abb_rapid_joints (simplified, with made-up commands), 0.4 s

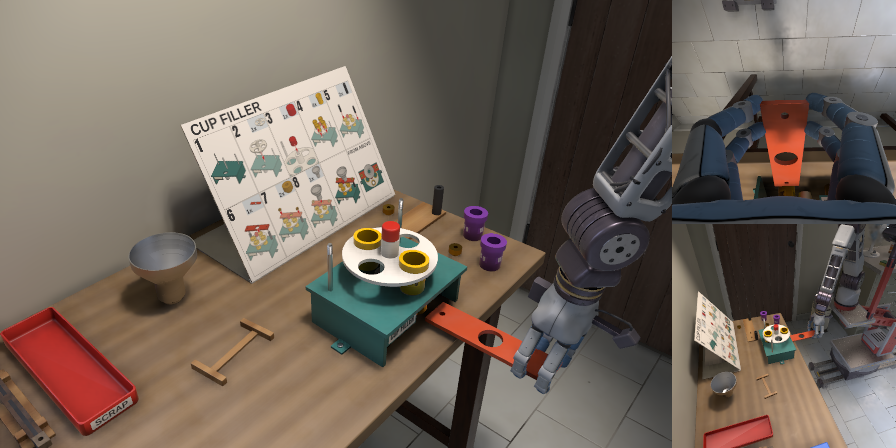R joints -33 25 138 -17 13 -41, 628 199 24, 11 0 -99, 0 100 0, 45, tips 18 -30 146, 18 31 146, -18 32 146, -18 -30 146. Torso joints 374. Base. Camera 445 837 657, 57 -61 -55, -74 -68 -1
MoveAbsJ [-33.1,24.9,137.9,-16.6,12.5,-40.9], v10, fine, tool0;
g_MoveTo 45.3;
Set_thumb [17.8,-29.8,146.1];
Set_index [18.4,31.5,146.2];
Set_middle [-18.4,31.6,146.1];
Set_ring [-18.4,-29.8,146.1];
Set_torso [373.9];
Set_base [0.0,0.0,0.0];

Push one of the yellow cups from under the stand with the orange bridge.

MoveAbsJ [-30.1,27.2,132.4,-13.4,15.2,-47.2], v100, fine, tool0;
g_MoveTo 30.5;
Set_thumb [17.8,-2.8,137.0];
Set_index [19.4,-6.6,131.2];
Set_middle [-17.4,-7.5,130.1];
Set_ring [-17.4,8.2,130.1];
